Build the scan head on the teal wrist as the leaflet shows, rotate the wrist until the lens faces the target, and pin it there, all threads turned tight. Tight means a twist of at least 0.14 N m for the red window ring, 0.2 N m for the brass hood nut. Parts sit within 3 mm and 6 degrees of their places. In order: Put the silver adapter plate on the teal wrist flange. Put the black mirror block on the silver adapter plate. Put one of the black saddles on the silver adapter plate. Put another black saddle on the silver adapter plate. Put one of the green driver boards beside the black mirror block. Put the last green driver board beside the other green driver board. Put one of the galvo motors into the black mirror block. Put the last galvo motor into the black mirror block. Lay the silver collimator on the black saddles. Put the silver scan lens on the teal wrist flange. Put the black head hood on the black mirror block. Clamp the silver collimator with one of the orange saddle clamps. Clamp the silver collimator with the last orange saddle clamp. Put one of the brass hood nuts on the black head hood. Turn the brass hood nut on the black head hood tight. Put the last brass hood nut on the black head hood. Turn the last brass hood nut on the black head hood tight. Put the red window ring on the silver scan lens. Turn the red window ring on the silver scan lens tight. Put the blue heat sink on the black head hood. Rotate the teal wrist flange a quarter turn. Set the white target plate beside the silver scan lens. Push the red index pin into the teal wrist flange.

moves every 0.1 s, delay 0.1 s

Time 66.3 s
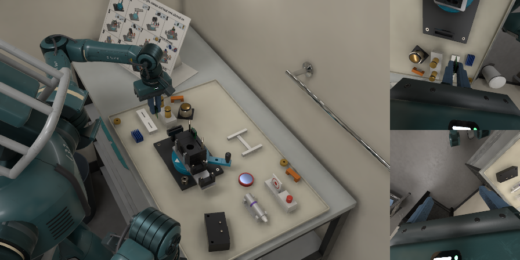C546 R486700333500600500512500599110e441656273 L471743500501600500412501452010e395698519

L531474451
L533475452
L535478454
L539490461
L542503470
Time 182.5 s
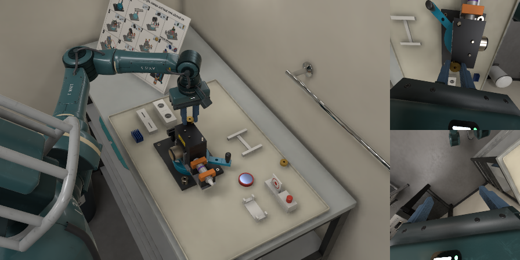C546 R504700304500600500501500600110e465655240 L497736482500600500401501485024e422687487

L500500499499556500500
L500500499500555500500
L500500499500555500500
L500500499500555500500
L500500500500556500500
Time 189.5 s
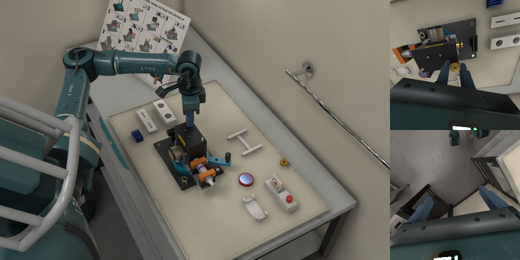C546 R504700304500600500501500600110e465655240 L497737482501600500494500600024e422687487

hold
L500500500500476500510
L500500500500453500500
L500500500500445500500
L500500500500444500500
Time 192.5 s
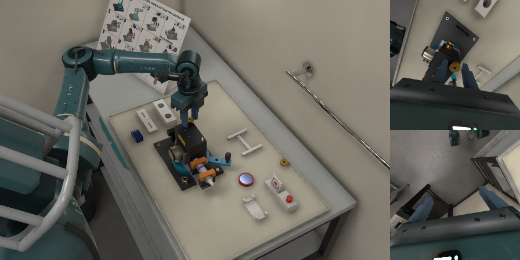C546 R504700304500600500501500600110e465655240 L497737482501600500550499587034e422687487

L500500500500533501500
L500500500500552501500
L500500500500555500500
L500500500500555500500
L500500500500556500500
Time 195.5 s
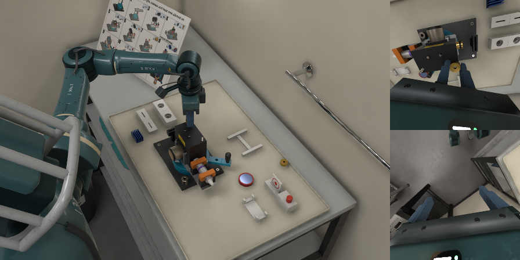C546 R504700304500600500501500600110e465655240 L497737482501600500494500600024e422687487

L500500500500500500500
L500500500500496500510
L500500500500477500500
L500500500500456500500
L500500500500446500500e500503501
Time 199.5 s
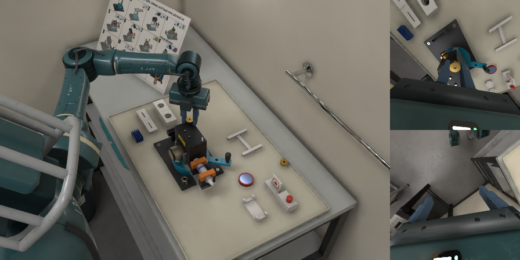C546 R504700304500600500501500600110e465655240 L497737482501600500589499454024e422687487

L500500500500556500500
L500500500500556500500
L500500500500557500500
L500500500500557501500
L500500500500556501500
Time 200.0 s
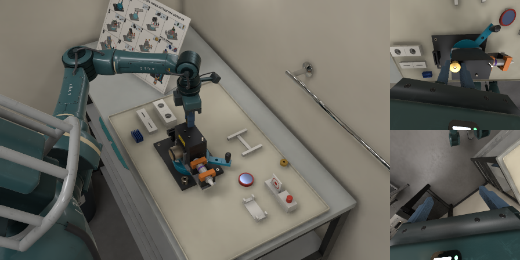C546 R504700304500600500501500600110e465655240 L497737482501600500503500400024e422686487

L501500500500554500500e501504501
L500500500500498500500
hold
hold
hold
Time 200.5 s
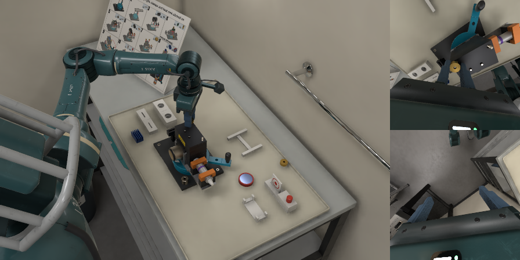C546 R504700304500600500501500600110e465655240 L497737482500600500473500404024e422687487

hold
L499500500500510500500
L499500500500521500500
L499500500500527500500
L500500500500528500500
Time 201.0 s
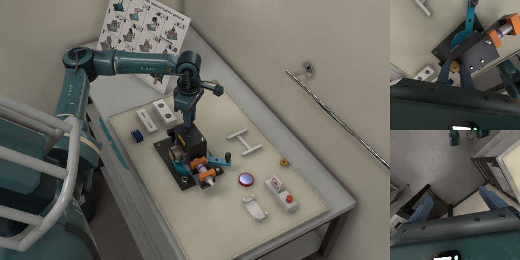C546 R504700304500600500501500600110e465655240 L497737482501600500450501413024e422687487

L500500500500527500500
L500500500500527500500
L500500500500527500500
L500499499499525500500
L500499499499516500500
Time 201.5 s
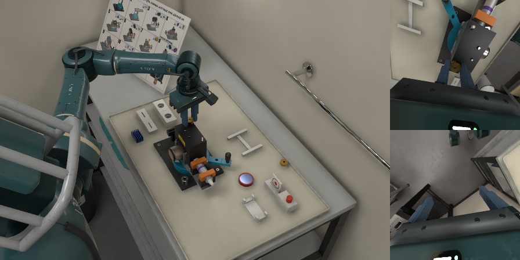C546 R504700304500600500501500600110e465655240 L497737482501600500415501447024e422687487

hold
hold
L499500500500500500511
hold
hold
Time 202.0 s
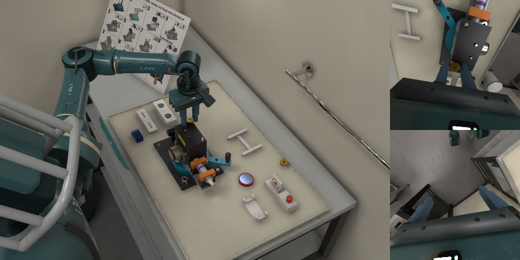C546 R504700304500600500501500600110e465655240 L497737482501600500413501451035e421687487

L501500500
L501498500
L500491500
L501485500
L506484499500499500500
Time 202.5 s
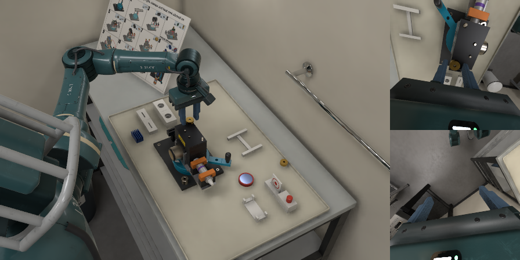C546 R504700304500600500501500600110e465655240 L497733482501600500413501451035e422687487

L514487497499496500500
L528497495498488499500
L540507493496481497500
L544515492495477496500
L544518493496474495506
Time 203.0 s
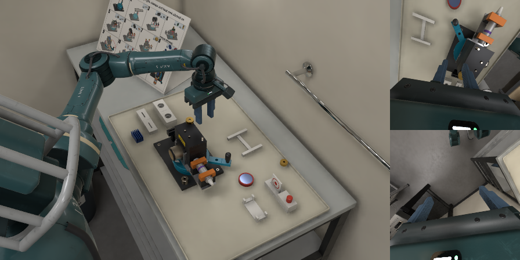C546 R504700304500600500501500600110e465655240 L513733479505600495428500431035e437692487

L543521493496471494500
L543522493496470492500
L543522494497469492500
L543522494498468492500
L543522495499468491500
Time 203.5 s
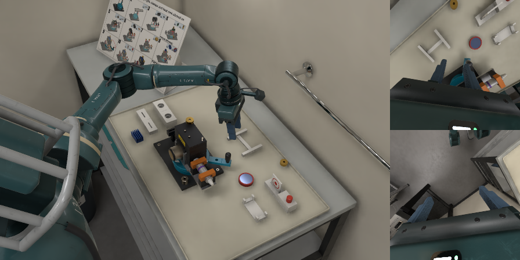C546 R504700304500600500501500600110e465655240 L537745476521598495477500403041e451699483

L542523496500468491500
L542523496501469491500
L543523496502470491500
L542523496503472492500
L540523497503475493500
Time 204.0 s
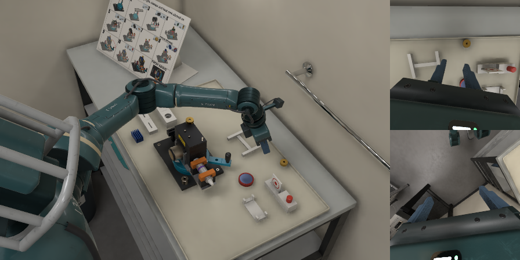C546 R504700304500600500501500600110e465655240 L560757473534593512534500406041e467708474

L534521497503480494500
L527518498503485495500
L518513499502491497500
L510509500501495498500
hold
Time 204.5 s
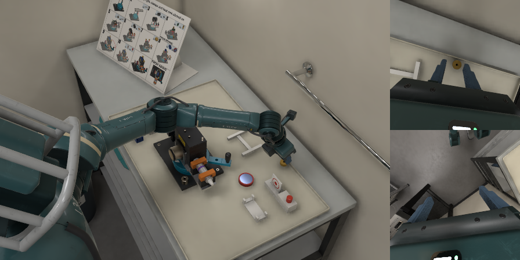C546 R504700304500600500501500600110e465655240 L573766472535591523556500417041e478712463

hold
L500500500
hold
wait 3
L500504499
L501508498
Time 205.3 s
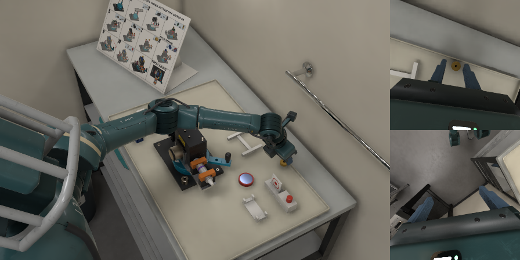C546 R504700304500600500501500600110e465655240 L573766472536590524556500417041e478712463

L501512498
L500514499
L500511499
L500506500
L500503500
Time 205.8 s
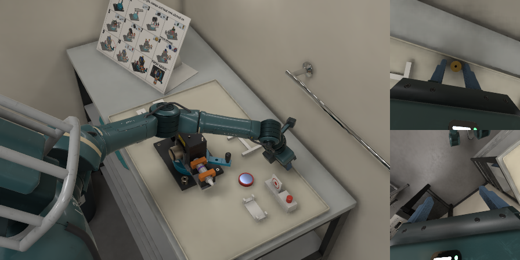C546 R504700304500600500501500600110e465655240 L574772471536590524556500417041e479715461

hold
hold
L500502500500500501460
hold
hold
hold
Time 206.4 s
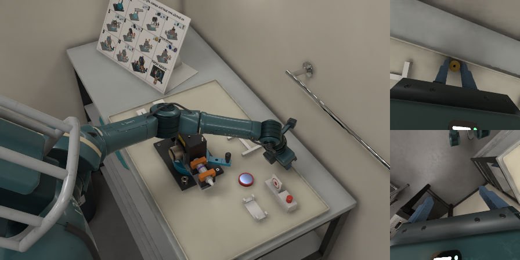C546 R504700304500600500502500600110e465655240 L574772471536590524556500417025e479715461

hold
hold
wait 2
L499501502
L499499502
L499491502
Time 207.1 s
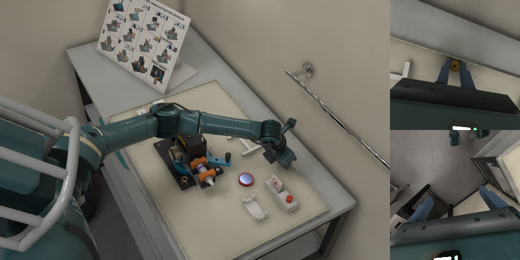C546 R504700304500600500501500600110e465655240 L574772471535590524556500417024e479715461

L498483504
L485479519
L471481536
L461488549
L458494553
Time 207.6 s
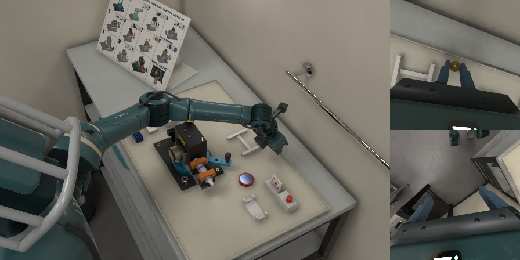C546 R504700304500600500501500600110e465655240 L562763485535590524556500417024e468710472

L457498553
L457500553
L458501553
L459500552
L460502550
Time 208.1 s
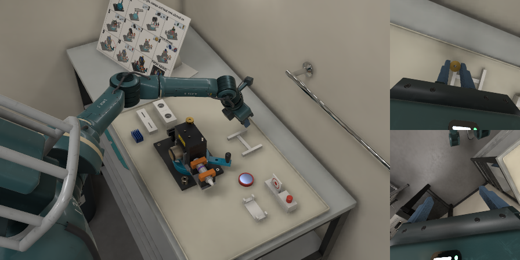C546 R504700304500600500501500600110e465655240 L539763514535590524556500417024e447703483

L463504546
L469506539
L476507530
L485509519
L492509509
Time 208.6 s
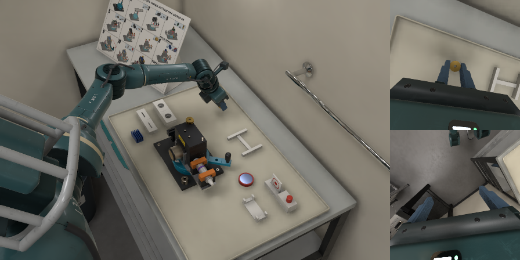C546 R504700304500600500501500600110e465655240 L524767533536590524556500417024e440700485

L497505503
L499502501
hold
L500500500
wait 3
L501500499
L502501497
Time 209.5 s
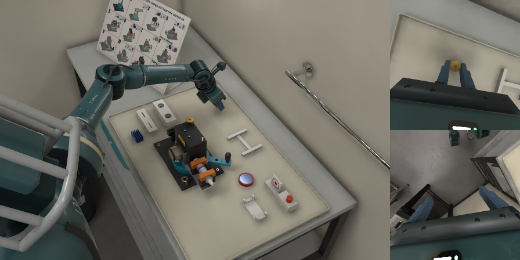C546 R504700304500600500501500600110e465655240 L523768534535590524556500417024e440701485

L503502495501500499500
L502503496
L501504498
L500504500
L500504500
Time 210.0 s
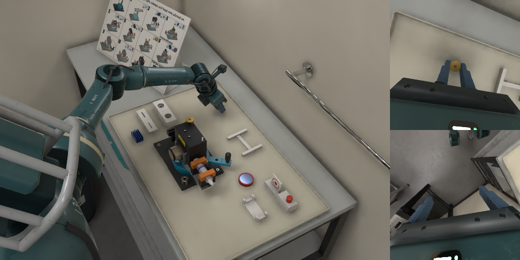C546 R504700304500600500501500600110e465655240 L524770533536590525556500417024e440701485

L500504500
L500504500
L500504500
L500505499
L500504499
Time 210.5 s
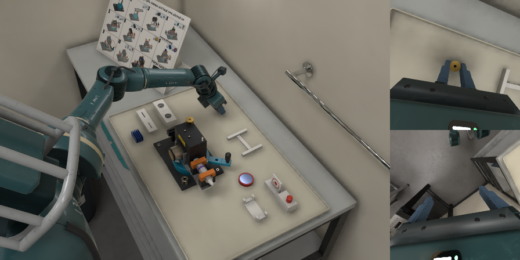C546 R504700304500600500501500600110e465655240 L524772533536590525556500417024e441702485

L500502500
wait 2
L499501501
L498500501500500501511
hold
L499500501500500500500
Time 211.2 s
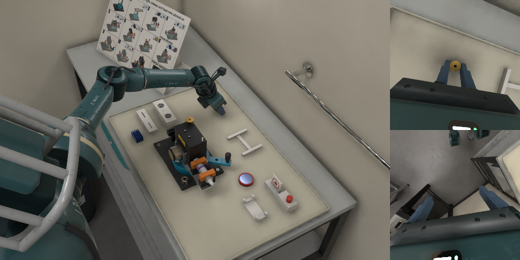C546 R504700304500600500501500600110e465655240 L524772533536590525556500417034e441702485

L500500500
L500499500
L500498499
L498495498
L496488497
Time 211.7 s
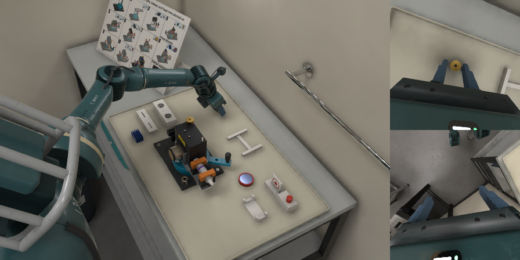C546 R504700304500600500501500600110e465655240 L524771532536590525556500417035e440701485

L494482496500498500500
L495480496498487502500
L497483497496473504500
L501491493493459505500
L502497489490449505500e534513491
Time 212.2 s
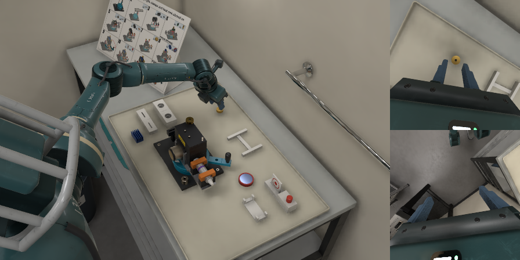C546 R504700304500600500501500600110e465655240 L521763530521593529583499444035e441700485

L503501485489447504500
L503502485490451502510
L503504488493464501500
L502502492496479500500
L501501496
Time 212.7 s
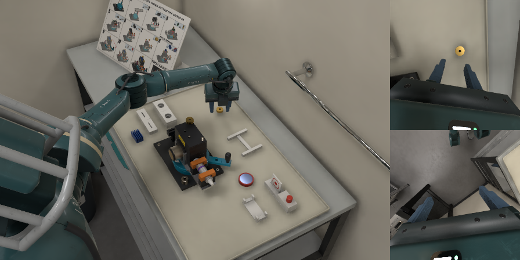C546 R504700304499600500501500600110e465655240 L523764523498598520599499516045e456705480

L500500499500498500500
hold
hold
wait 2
B500502500
B499508500
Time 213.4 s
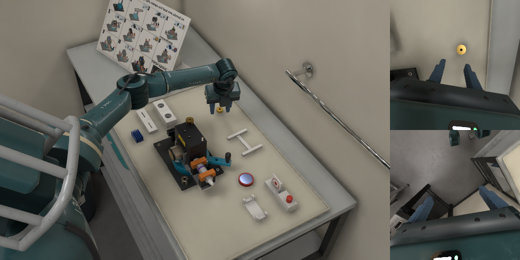C546 R504700304500600500501500600110e465655240 L523764523497598520598499518045e457705480

B498517499
B497524498
B496528498
B496528499
B497526499
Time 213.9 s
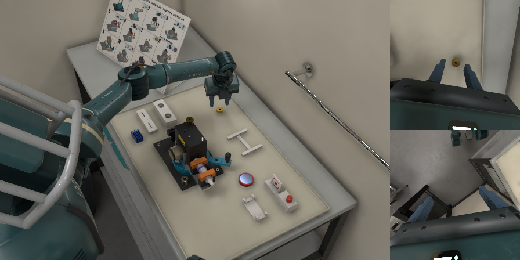C546 R502700315500600500502500600110e463655250 L522764534497598520598499518045e456705489

B498521499
B498513499
hold
hold
hold
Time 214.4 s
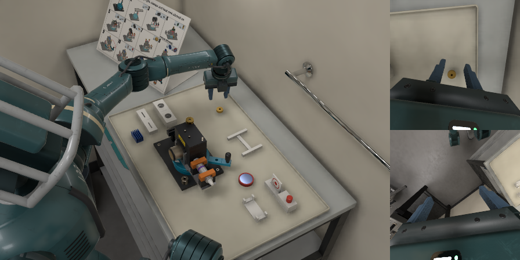C546 R501700322500600500502500600110e462655259 L522764541498598520598499517045e455705498

hold
hold
L500500500
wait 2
L500500500500499500500
L500501498499495500500
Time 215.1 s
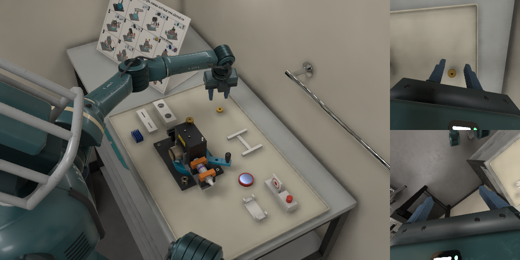C546 R501700322500600500502500600110e462655259 L522764541498598520598499518045e455705498

L501501495498489499500
L502501492495478498500
L502502489493468497500
L502503488493462496500
L503503488494461495500
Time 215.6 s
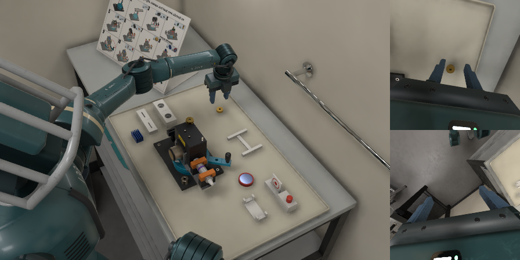C546 R501700322500600500502500600110e462655259 L523765537495599510584499554045e459706496

L503503489495466495500
L503502491496473495500
L502501494497482496500
L501501497498489498500
L501500498
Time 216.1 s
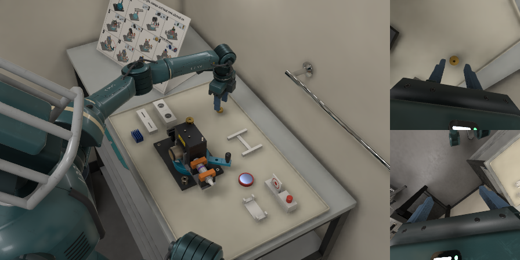C546 R501700322500600500502500600110e462655259 L524766532501600501547499588045e458707497

L500500499500499500500
hold
hold
L500500500500500500500
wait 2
L499504501
L497509501500499500500
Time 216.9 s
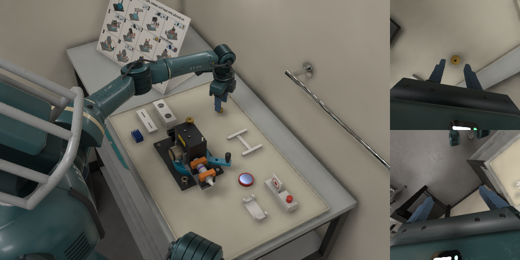C546 R501700322500600500502500600110e462655259 L524766532501600500544499590045e457707497

L498513501
L499514501
L500512500
L499507500
L500503500
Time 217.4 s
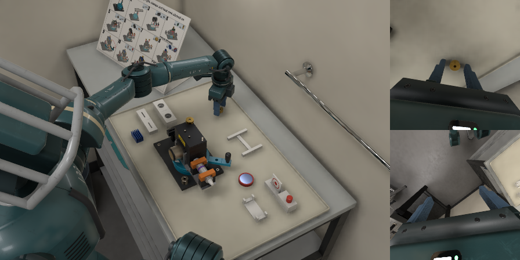C546 R501700322500600500502500600110e462655259 L524772532501600500543499590045e458709496

hold
hold
L500500500500500500460
L500500500500500500460
L500500500500500500461
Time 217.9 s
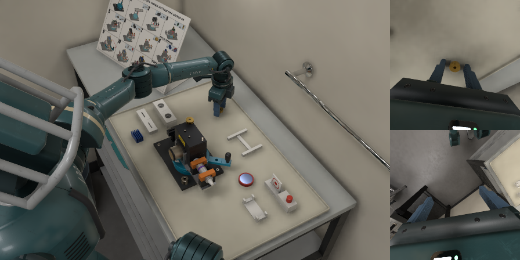C546 R501700322500600500502500600110e462655259 L524773532501600500543499590034e458709496

hold
hold
hold
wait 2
L500494499
L500488498
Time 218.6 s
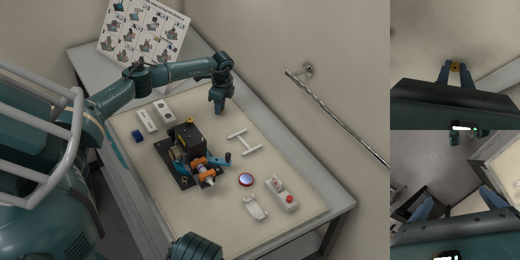C546 R501700322500600500502500600110e462655259 L524773532501600500543499590024e457709496

L498482494500501500500
L496477486500503500500
L493472471500505500500
L491468457499508500500
L489468451499510500500
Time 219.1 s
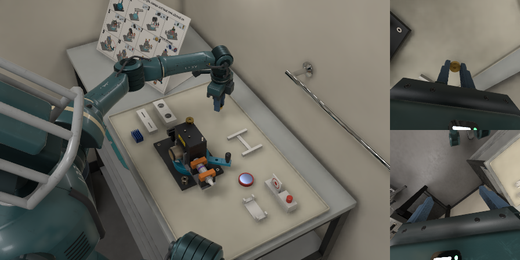C546 R501700322499600500502500600110e462655259 L522760523501600501549498587024e447703502

L488469449499511501500
L488470448499512501500
L488470447499513500500
L488470447499513500500
L488470447499512501500
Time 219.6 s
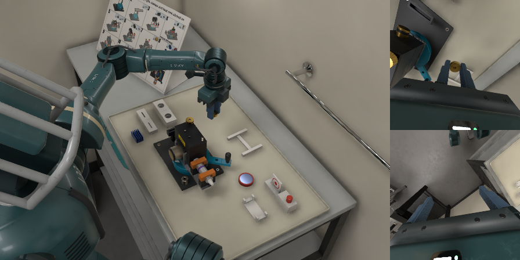C546 R501700322499600500502500600110e462655259 L516745498502600501565498576024e440697504

L489471448499511501500
L489475449499510501500
L491481456500508500500
L493488465500506500500
L495496476
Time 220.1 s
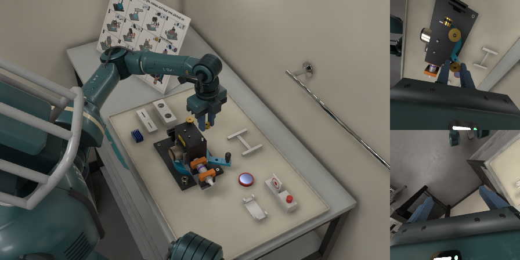C546 R501700322500600500502500600110e462655259 L509731469501600501579498561024e446699503

L498502487
L499503495
L500501498499501500500
hold
L500500500500500500500
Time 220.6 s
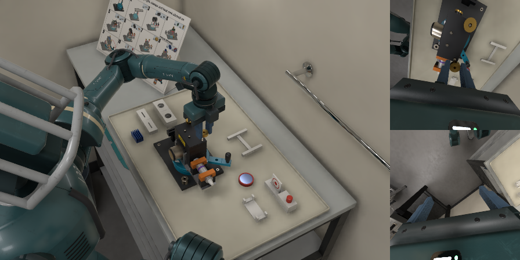C546 R501700322500600500502500600110e462655259 L508731464501600500580499559024e447699502

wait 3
L499500501
L498502502
L497503502
L498504502
L499504501
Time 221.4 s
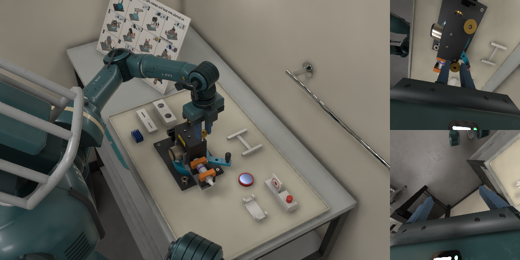C546 R501700322500600500502500600110e462655259 L507732464501600500580499560024e445699503

L500505500
L500505500
L500505500
L500504500
L500504500
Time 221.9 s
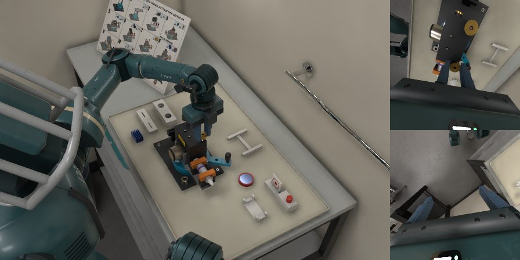C546 R501700322500600500502500600110e462655259 L507735464501600500580499560024e444699503

L500505500
L500505500
L500505500
L500500500
hold
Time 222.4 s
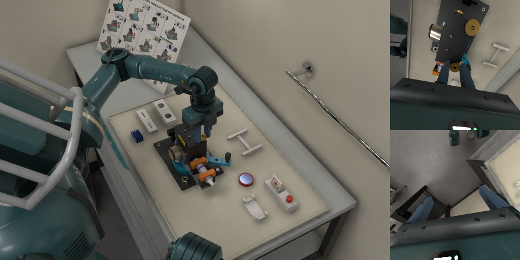C546 R501700322500600500502500600110e462655259 L507736464501600500580499559024e444699503

hold
hold
hold
hold
L500501500500523501500
L500501500500546501500
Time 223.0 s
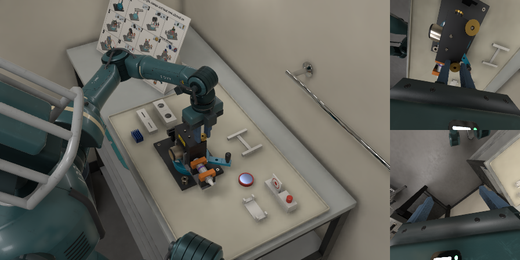C546 R501700322500600500502500600110e462655259 L507736464501600500588499548024e444699503

L500501500500554500500
L500501500500554500500
L500501500500554501500
L500501500500554501500
L499501500500555500500
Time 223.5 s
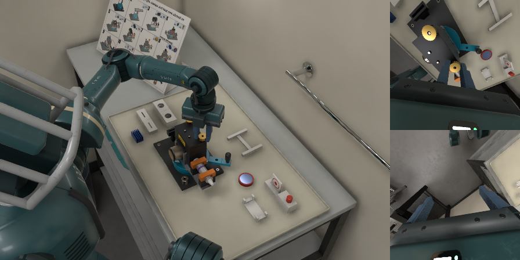C546 R501700322500600500502500600110e462655259 L507736464501600500587500450024e445699503

L499501500500555500500
L499501500500554501500
L499501500500554501500
L499501501500555501500
L499501501500555501500
